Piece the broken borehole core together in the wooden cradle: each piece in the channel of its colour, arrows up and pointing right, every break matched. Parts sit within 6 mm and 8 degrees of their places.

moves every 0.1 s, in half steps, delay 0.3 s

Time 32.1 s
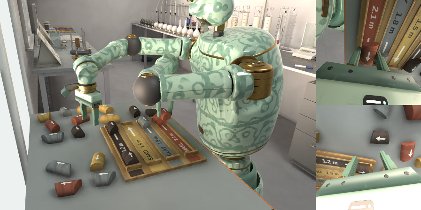C523 R434618477500600501424499565066e470550539 L508615494500600501408500460041e494562423

hold
hold
hold
R491500514
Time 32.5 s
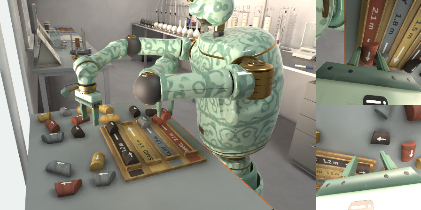C523 R434618477500600500424500565066e470550539 L509615494500600500408500460041e494561423

R479502532
R462506553
R450510571
R444512582
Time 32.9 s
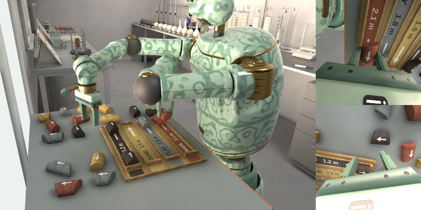C523 R432618479500600500424500565066e469550541 L509615494500600500408500460041e494561423

R442510584
R448508575
R456508562
R468506544
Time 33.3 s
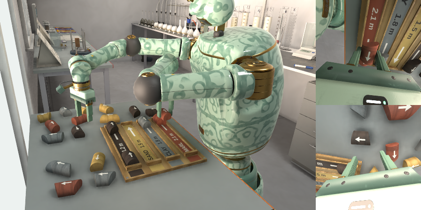C523 R421621495500600500424500565066e469552549 L509615494500600500408500460041e494561423

R479502530
R491500514
hold
R500498500
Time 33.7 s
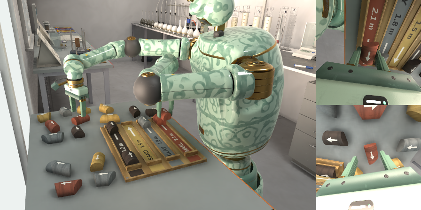C523 R413622507501600500424500565066e469554550 L508615494500600500409500460041e494561423

hold
R502498500
R504504499 L502506502
R505510497498498502500 L503514505
R503518496 L504526503
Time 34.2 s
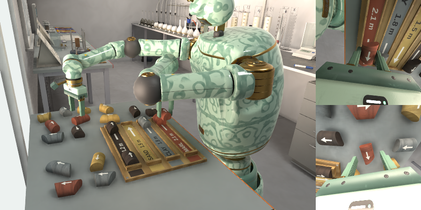C523 R411623508500600500424500565066e469554551 L509615494500600500408500460041e494561423

R502524498 L502534502
R502528500 L500536502
R502526500 L501536504
R500520500 L501528504
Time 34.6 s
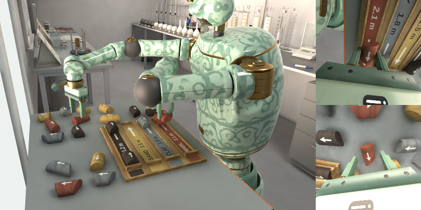C523 R412626508500600499424500565066e469556551 L509620495500600500409500460041e494565424

R500514500 L502520502
R500508500 L500510502e504518501
R502502498500500500467 L500506502500500500515
R502500500
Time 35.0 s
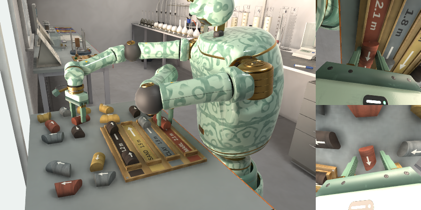C523 R412631508500600499424500565066e469559550 L508627496500600500409500460041e495571424

hold
hold
R500496500 L502494500
R500478500 L502478500
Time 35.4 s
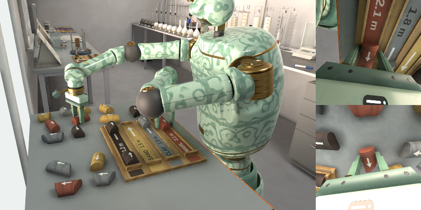C523 R412632508500600499424500565041e469559550 L508628496500600500409500460056e496573425

R502458500 L500458498
R502446500 L499450494500498500500
R502446498 L494452489500494500510
R502448498 L484470470500486500500
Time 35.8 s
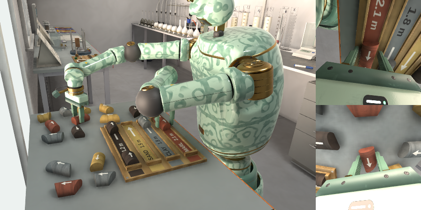C523 R412629508500600499424500565041e469557551 L508625496500600500409500460056e495568425

R502454500 L472488447500478500500e508490442
R507472497500498500500 L457496422500466500500e517498416
R514490493500496500500 L447498403500456500500e527496399
R532498484502492500500 L442500394500454500500e536494395
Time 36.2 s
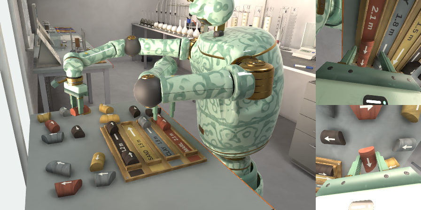C523 R412619508500600499424500565041e469552552 L507617493500600500411500455066e494562421

R557498473500484500500 L444500394498454500500e540494404
R584496460500478500500 L444498394498452500500
R602498452500472498500 L442498396498452502500
R611498447500470498500 L442498394500454502500
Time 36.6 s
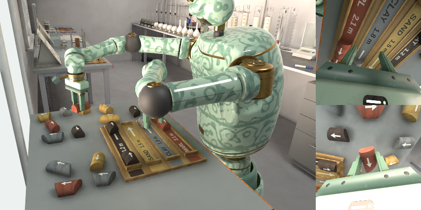C523 R417616505499600500421499561041e469548556 L494617470500600501431501427066e503561395

R613498446500470498500 L442500394500454500500
R613500446500470498500 L442500396498454500500
R611500446498470498500 L442500396498454502500
R612498444498470498500 L442500396498454502500
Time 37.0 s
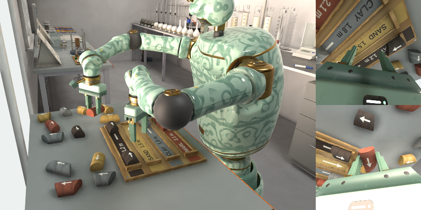C523 R439616495499600500410499543041e470546559 L481617446500600501462501408066e513560379

R614498444500468500500 L444500396498454502500
R611500446500468500500 L451508410500460502500
R611500446500470498500 L460516428500468502500
R614500444500470498500 L471520451498478500500
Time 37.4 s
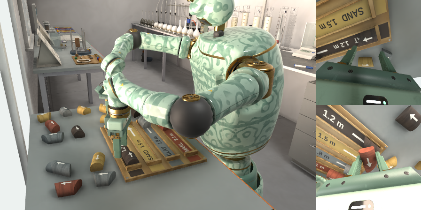C523 R460616484500600499403500524041e470545555 L469617426500600500492500400066e519559373

R614498444500470500500 L482518470498486500500
R613498446500470500500 L492508488
R613498446500468498500 L498502498500498502500
R611500447500470498500
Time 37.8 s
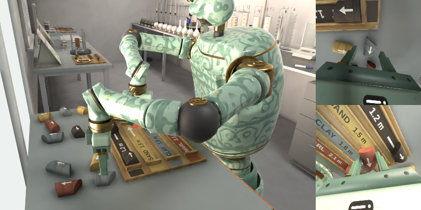C523 R488616471499600500400499498041e470544537 L459621408501600500519500402066e521561371

R609500447498470498500 L502498502
R596504452498474500500 L502498502
R577510463500480500500
R554514475500486498500
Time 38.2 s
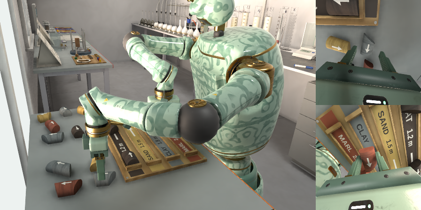C523 R512616459500600500403500475041e476545517 L459622407500600500521500402066e522561371

R534512485498490498500
R516506493
R507500497
hold
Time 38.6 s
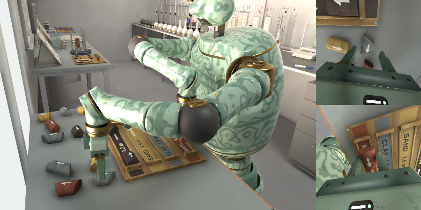C523 R527619452500600500408500461041e482547506 L459621407500600500521500402066e522561371

hold
hold
hold
L502498500
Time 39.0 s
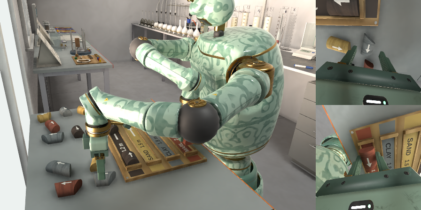C523 R528619451501600499408500460041e483547506 L459621407500600500520500402066e522561371

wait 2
R500514502500500502500 L502512502
R500528502 L501528504500502500500
R502532500 L501534504
R502530498 L500530502
R503524496 L502524502
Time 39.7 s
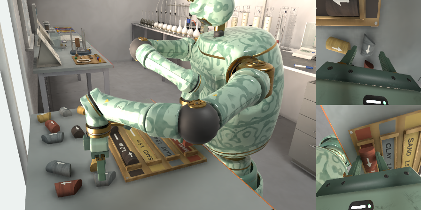C523 R528621451500600499408499460041e483548505 L459623408500600500520500402066e522562371

R503518496 L502516500
R502510498 L500510500
R502504500500500500515 L500504500500500502467
hold
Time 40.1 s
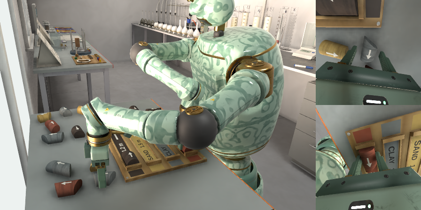C523 R528628451500600499408500460041e483553504 L459630408500600500520500402066e521566372

hold
hold
R500496500 L502494500
R502478500 L502478500
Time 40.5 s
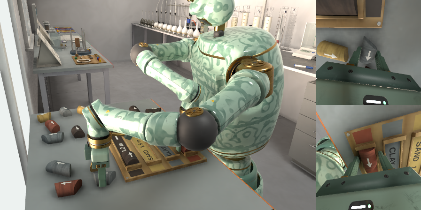C523 R528629451500600499408500460056e483553504 L459631408499600500520500402041e521566372

R502458502e497482505 L500458500
R499450506 L500448502
R491454512500500500503 L500446502
R477470530 L502450500
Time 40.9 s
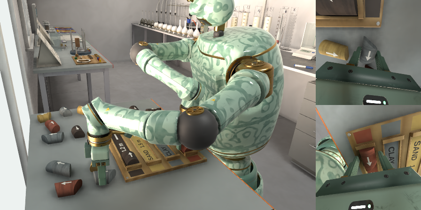C523 R529626450500600499408500460056e483552504 L459628408499600500520500402041e522565372

R465488550 L502456500
R446498575 L503472507500502498500
R432500592 L505490513500506498500
R428498601502502500500 L513498533500516500500
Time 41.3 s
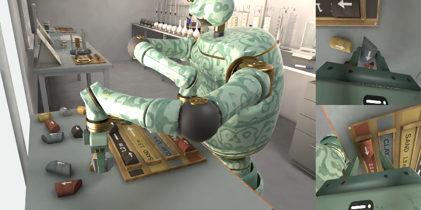C523 R525618455500600499408499460059e481547509 L459617408499600500520500402041e522560371

R429498604 L523498556500526500500
R431498604 L536498581500540500500
R432500602 L545498599500550500500e474510525
R434500603502502500500 L547498608500552498500
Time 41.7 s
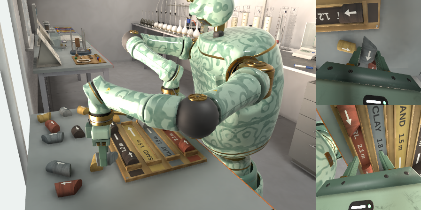C523 R510618475500600499408500461059e472544530 L461615413500600500511500401041e521558371

R435500605 L547498610500554498500
R437500605 L547498610500554500500
R438498603502502502500 L549498610502554500500
R440498604 L549498610502554498500
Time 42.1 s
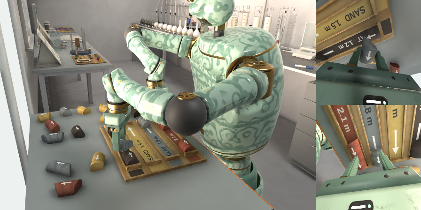C523 R493618501500600499408500462059e472541567 L472615438500600499469499405041e514559379

R442502602 L547498608500554498500
R451510590 L545498607500552500500e457514581
R460516573 L545500605502552500500
R471520551 L540506592502546498500
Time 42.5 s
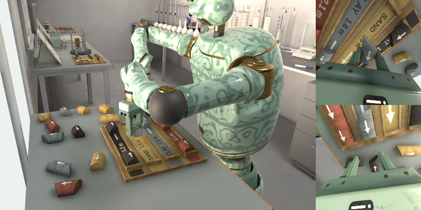C523 R482618520500600499407499463059e480540587 L481615459500600500437500422041e506560389

R481518533 L532510574500536500500
R490510516502502500500 L522512552500524500500
L516510532502516500500
L509506514502508500500
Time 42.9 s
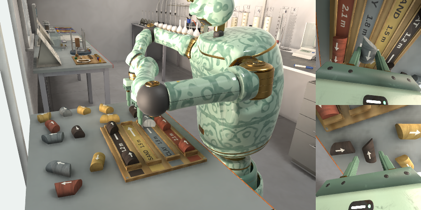C523 R474621535500600499407499463059e490543601 L490616481500600500413500450041e498563407

hold
hold
L500498500
hold
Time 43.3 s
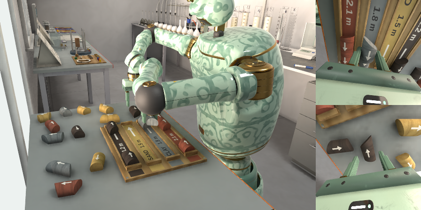C523 R473622536500600500407500463059e491544602 L493618487500600500408500460041e496565414

hold
R500498498
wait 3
R502514500 L502514500
R502530498500498500500 L502530500
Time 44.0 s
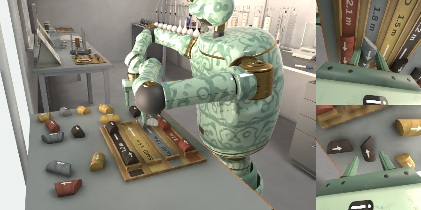C523 R473622536500600500407500463059e490543602 L493618487500600500409500459041e496565414

R500534498 L500534502
R500532500 L497532504e505534505
R502524500 L499526504
R502518498 L502518502
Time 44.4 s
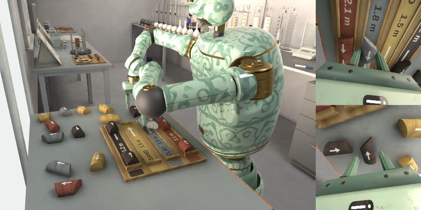C523 R473627535500600500407500463059e490545601 L493622487500600500409500459041e496568414

R500510500 L502508502
R500504500500500500474 L502504500500500500515
hold
R502500500
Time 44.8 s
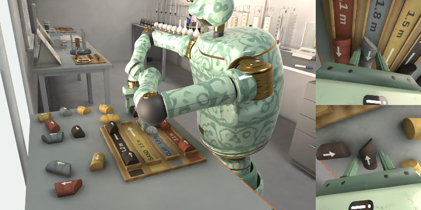C523 R473632535500600500407500462059e488548600 L492628488500600500409500459041e497573415

L500500500
R502496500 L500496500
R502478500 L502478500
R500458498 L502458500
R501448496500504500500 L500450498
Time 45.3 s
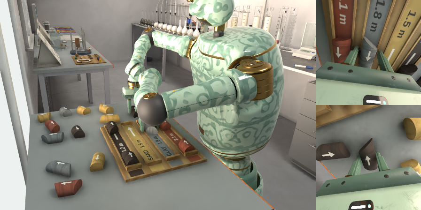C523 R473632535500600500407500462041e488548600 L492628488500600500409500459056e497574415

R502448492500510500500 L495452493500502500510
R497450483500524500500e496476489 L488470481500504500500
R494456470500542500500e486476479 L480488469500506500500
R491472453500562498500e471486461 L469496455500508500500
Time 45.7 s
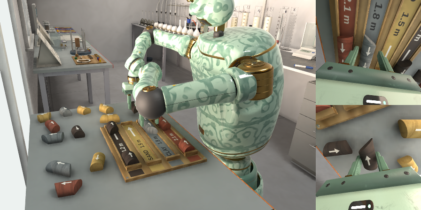C523 R473625535500600500407500464041e490545602 L492621488500600500409500459056e496568415

R489490443500576500500 L460498445498510500500e515514456
R489498436500584500500 L458500438498510500500
R489500436498586500500 L458500438500510500500
R490498439498586500500 L457500440500510500500
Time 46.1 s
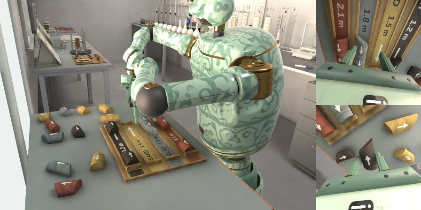C523 R472616529500600500400500494041e486541597 L488617481500600501407500464066e497565409

R490498439500584502500 L457500440500510500500
R488500438500584502500 L457498440498510500500
R490500439498584500500 L457498440498510500500
R490498441498586500500 L457500440500510500500
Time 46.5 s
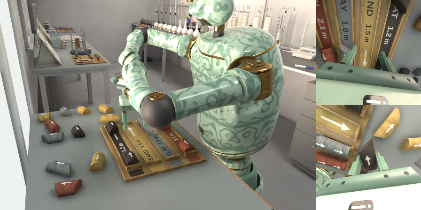C523 R469616513501600501422500562041e476544581 L477617466500600500404500472066e502569397

R488498438500586500500 L457500440500510502500
R488498438500584500500 L458498438500510502500e516514481
R490498439500586502500 L458498438500512500500
R490498439500586502500 L457502440498512500500
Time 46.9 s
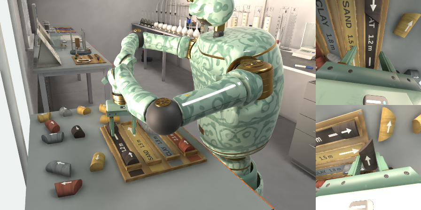C523 R466616500501600500475500597041e471549569 L467617453501600500402501480066e506570391

R490500439498586500500 L457504442498510502500
R488502438498584500500 L464512448500508502500
R490504441500582500500 L472518459500506502500
R493508447500572502500 L479516471500504502500
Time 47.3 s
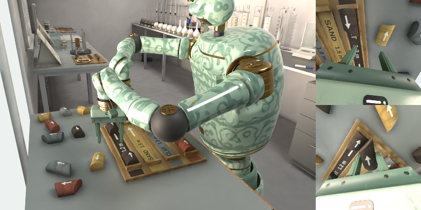C523 R464616486500600501539499592041e469553556 L457617439501600500401501489066e508572389

R492510458500558502500 L489512483500504500500
R496508471498542500500 L495504493
R498504481498526500500
R500502492500512502500
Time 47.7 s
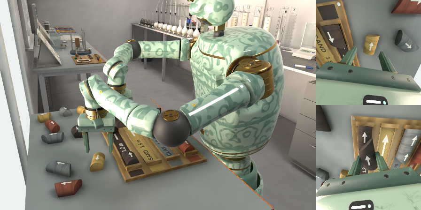C523 R462618473500600500583499556041e469558544 L451621431500600500400500493066e509575388

hold
R500498500500500500500
R500498502
R502502500 L500502500
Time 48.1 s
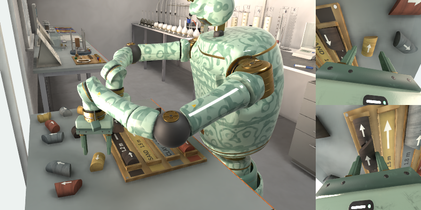C523 R461619470500600500591500540041e469559542 L451621430500600500400500494066e509575388

R502514500500502500500 L500514498500498500500
R502528500 L502528498
R502534502 L502532498500498502500
R499532506 L500530500
